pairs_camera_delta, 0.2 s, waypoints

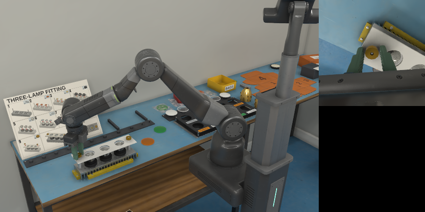R -349 210 1486, 1 89 46, 37 -43 82, 31. Base. Camera 975, -1 -89 -46

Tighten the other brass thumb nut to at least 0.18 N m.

position x=+0 y=+0 z=+0 rotation rx=-0.1 ry=-15.5 rz=-8.1 grip=-11 | base forward=+0 left=+0 turn_left=-0.1
